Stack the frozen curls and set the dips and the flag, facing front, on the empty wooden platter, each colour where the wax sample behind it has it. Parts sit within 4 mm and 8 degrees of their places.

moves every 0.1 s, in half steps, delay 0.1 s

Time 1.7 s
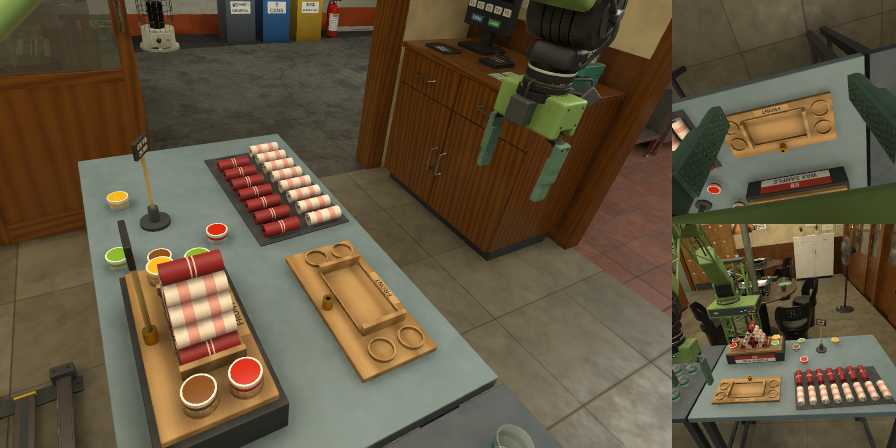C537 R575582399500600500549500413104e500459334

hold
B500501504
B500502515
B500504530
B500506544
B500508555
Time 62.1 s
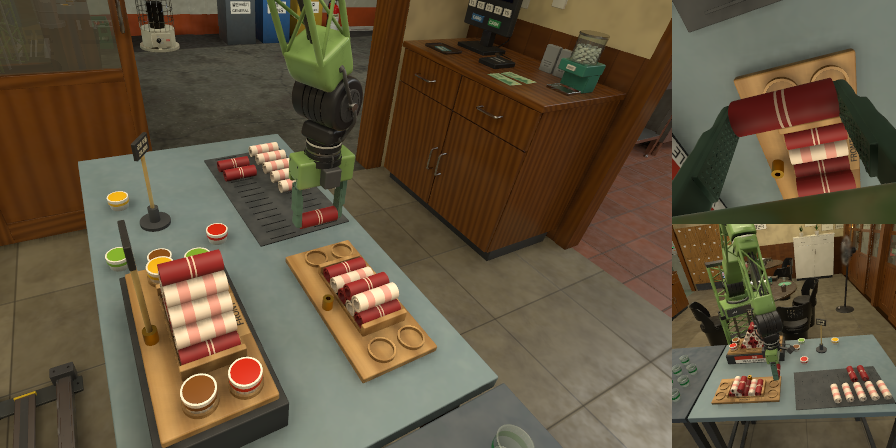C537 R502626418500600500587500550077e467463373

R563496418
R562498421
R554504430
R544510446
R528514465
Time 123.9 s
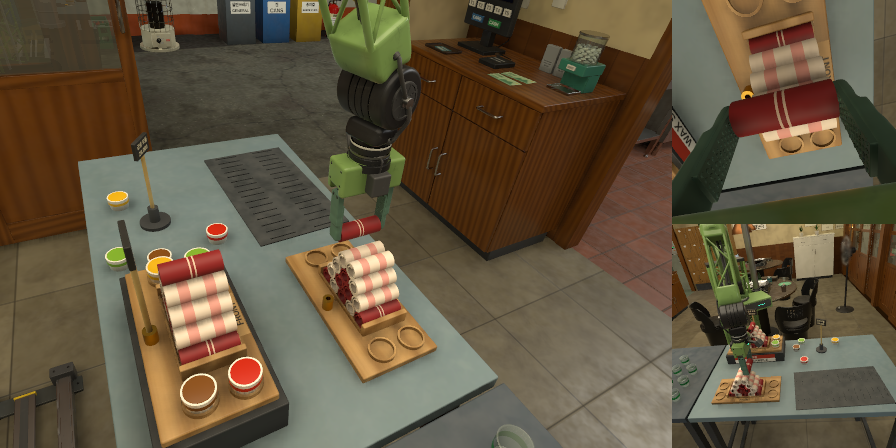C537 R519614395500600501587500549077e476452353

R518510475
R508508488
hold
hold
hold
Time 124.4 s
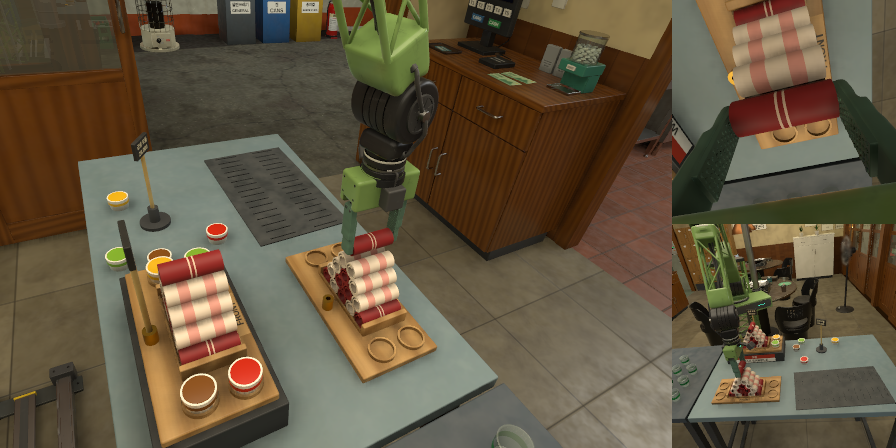C537 R523615390500600500587500549077e480452349

hold
R498506501
R498512501
R500514500
R500514500500502500500
R500510500
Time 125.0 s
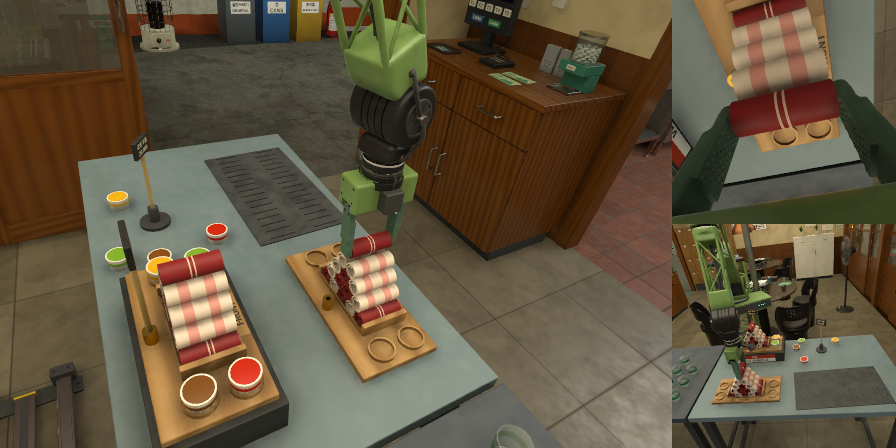C537 R523617390500600500587500549077e481453350

R500508500
hold
R500502500500500500509
hold
hold
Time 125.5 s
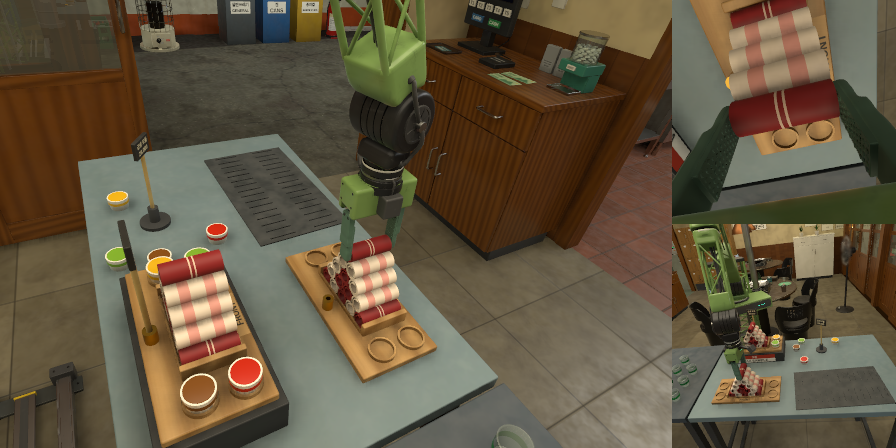C537 R523619390500600500588500548085e482455351

hold
R500498500
R500490500
R500478500
R500464500
R500454500
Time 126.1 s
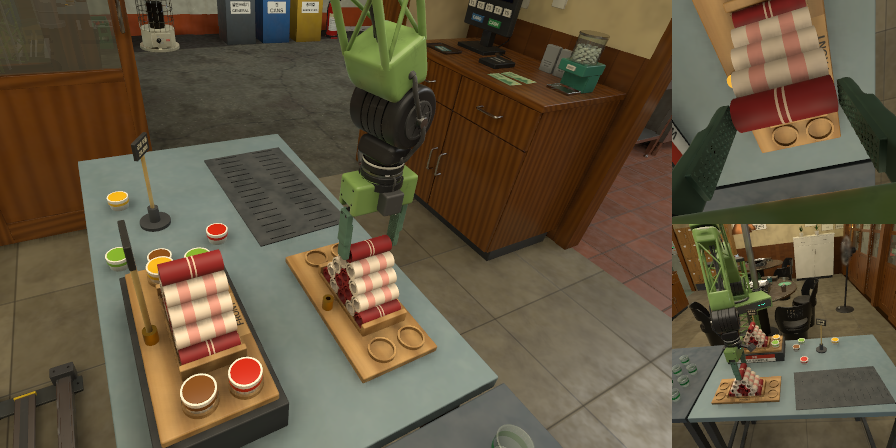C537 R523617390500600500588500548086e481453350

R500460500
R500476500
R500490500
R500496500
hold
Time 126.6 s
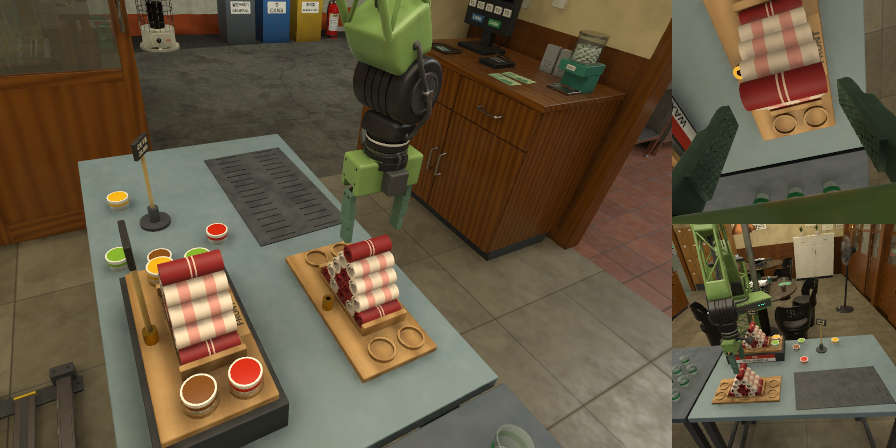C537 R523608390500600500588500548086e477448347

hold
B500499500
B497495503
B493488508
B488479513
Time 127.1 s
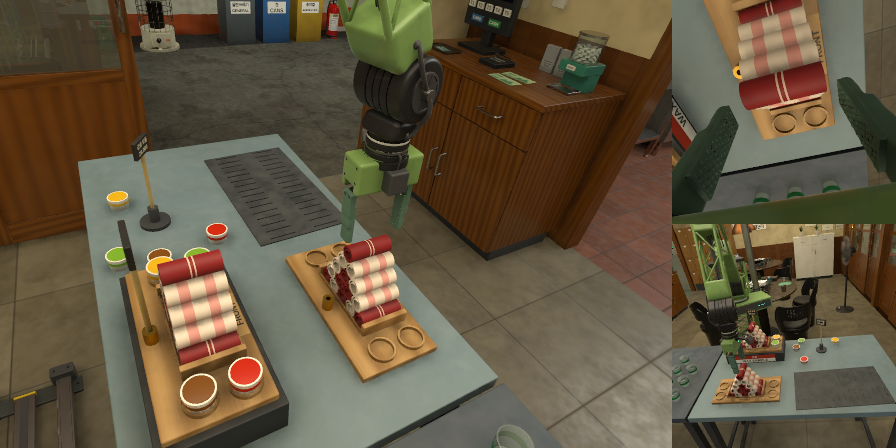C537 R523608390500600500587500548086e477448346

B483470518
B479463523
B474457528
B469452531
B465448533
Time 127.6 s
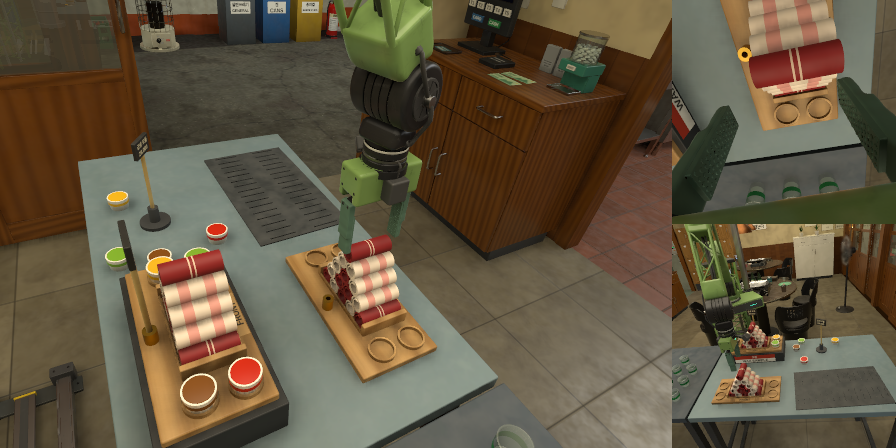C537 R521608383500600500584500555086e479448336

B463447535
B461447536
B459448536
B458450536
B459453534
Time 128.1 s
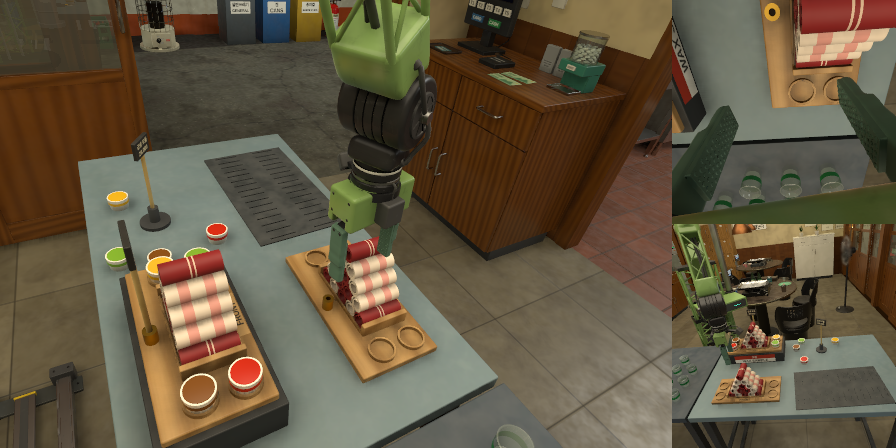C537 R517608368500600500575500566086e482448316

B461458531
B464464528
B469470524
B475476519
B481483514
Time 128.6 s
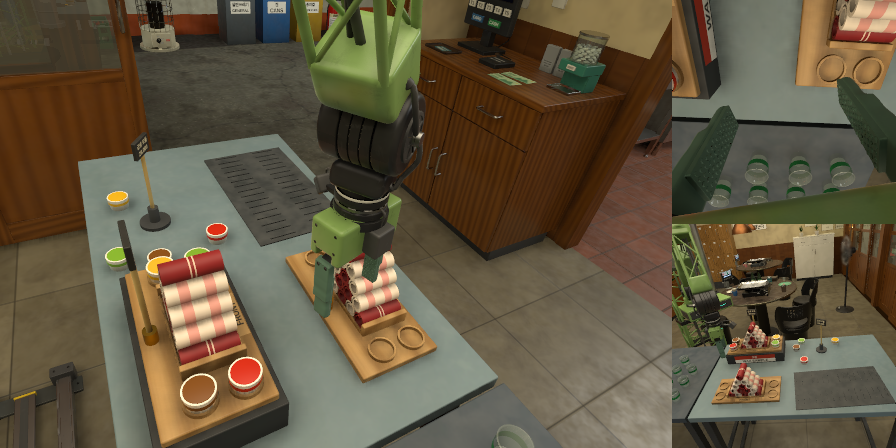C537 R512608352500600500567500574086e483448294

B488489509
hold
hold
hold
hold
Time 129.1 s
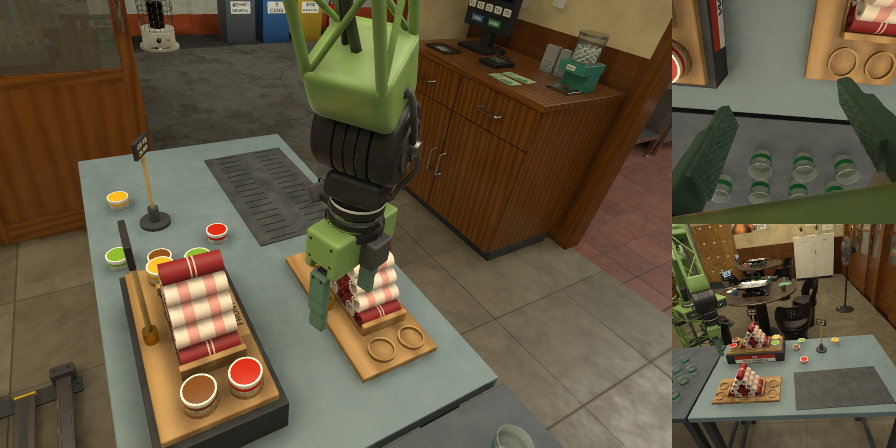C537 R510608349500600500565500576086e483448292

hold
hold
R489496509
R475492520500500500476
R453486538
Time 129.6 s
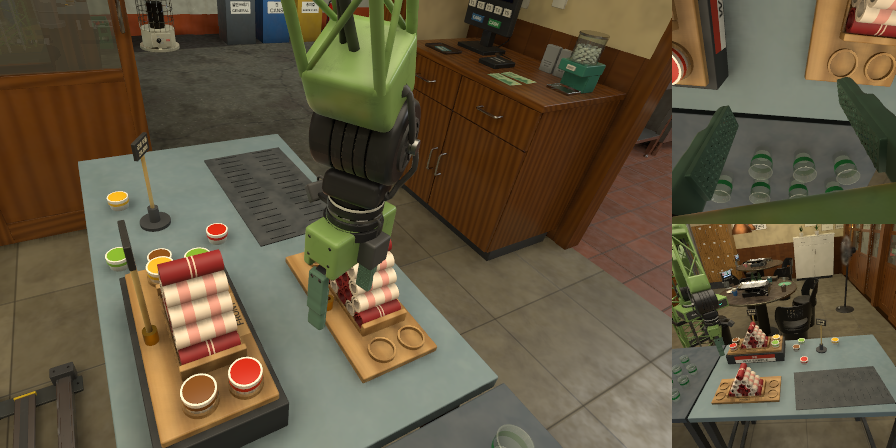C537 R509608350500600500565500576086e481448293

R436480552
R424478562500502500500
R419476565
R418476567500502500500
R418478567500502500500
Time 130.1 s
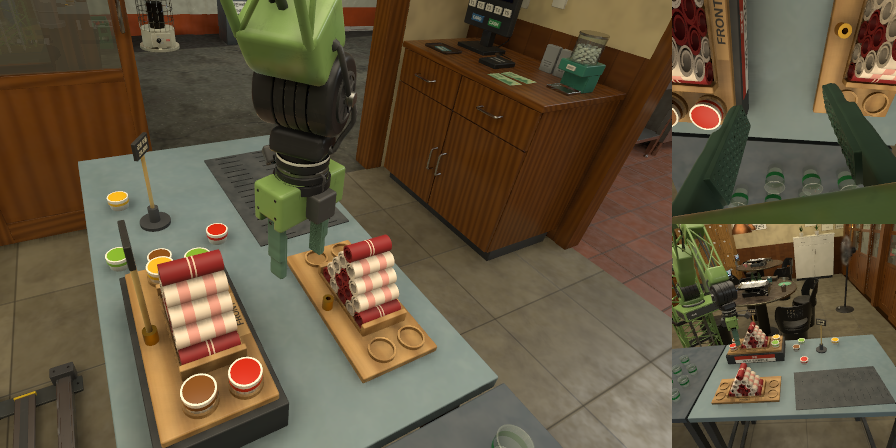C537 R492603364500600500566500575062e469447297

R418484567500504500500
R416490568501504502500
R413492568501504502500
R416494568500504500500
R416496568500504500500
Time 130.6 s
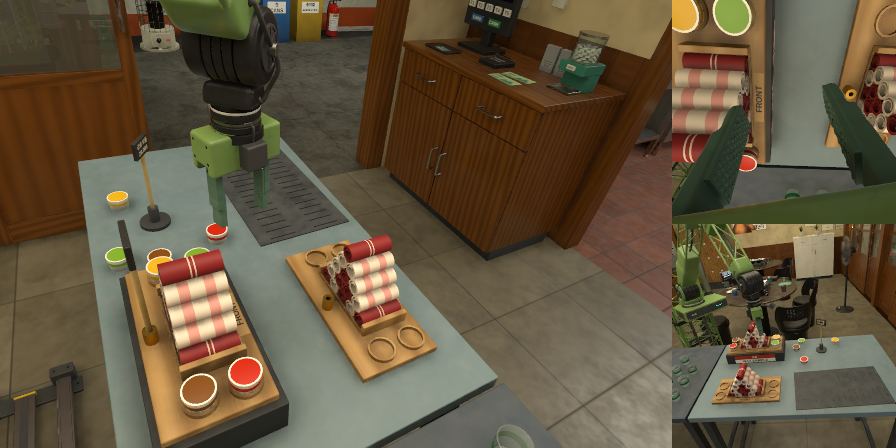C537 R469598382500600500568500573062e454451304

R415496569501504502500
R416496568501504502500
R416496568500504500500
R415494569500504500500
R413496568501504502500
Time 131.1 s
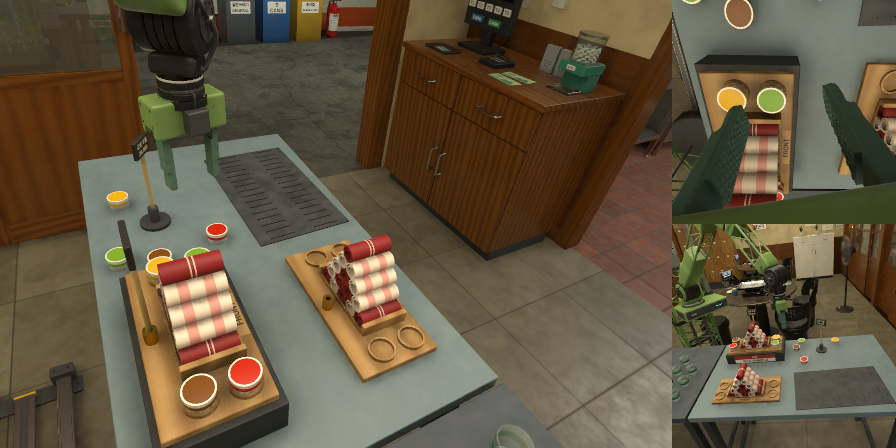C537 R444597403500600499572500570062e437461315

R416496568501504502500
R416496568500504500500
R416496568502504499500
R416498568503504500500
R416494568501504502500
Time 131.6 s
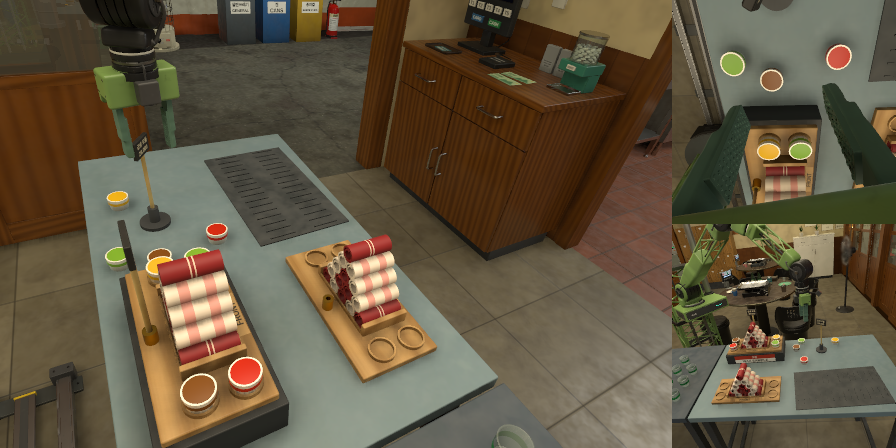C537 R422596420501600499574500567062e425470323

R416498568
R422508563500502500500
R432520555
R449548542501502502500
R461578531
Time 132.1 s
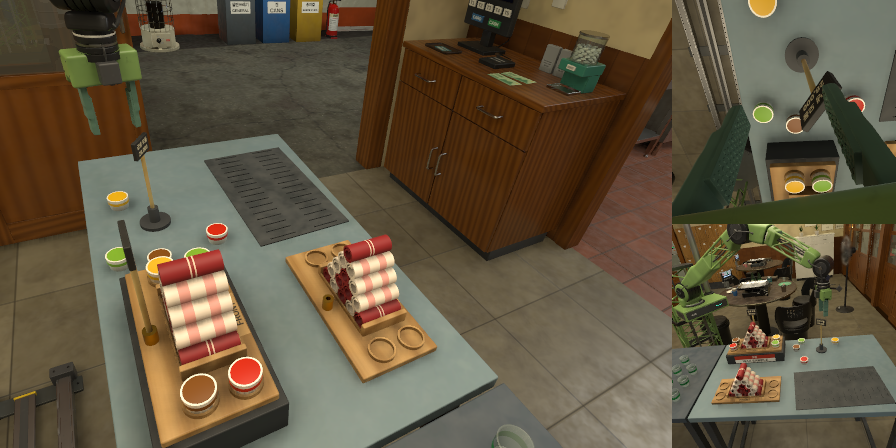C537 R399598439500600499576500565062e411491334

R469596525
R472602523
R474602521
R473600524
R475592520
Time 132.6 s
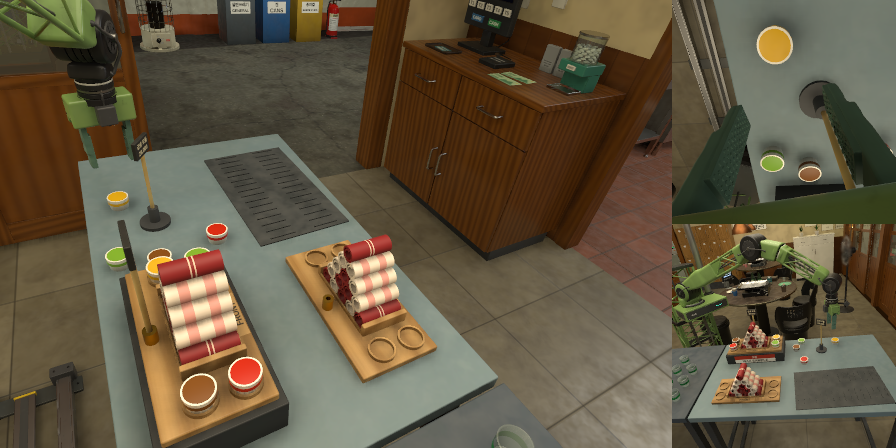C537 R391624446500600499576501565062e406514343

R480578514
R488554510
R494534505
R497512503
R500504500
